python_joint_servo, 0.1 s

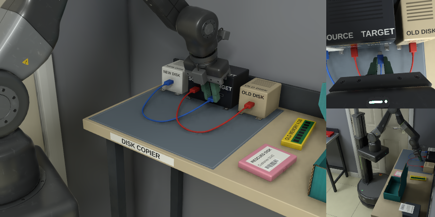R joints -12 43 89 7 26 -13, 627 66 48, 35 13 -93, 33 -94 0, 17. Torso joints 464. Camera -3 -680 454, 49 77 -42, 85 -53 0
arm.servo_j([-0.210, 0.754, 1.561, 0.115, 0.449, -0.219])
arm.gripper.move(0.017)
torso.move(0.464)

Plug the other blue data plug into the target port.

arm.servo_j([-0.210, 0.760, 1.556, 0.113, 0.446, -0.219])
arm.gripper.move(0.000)
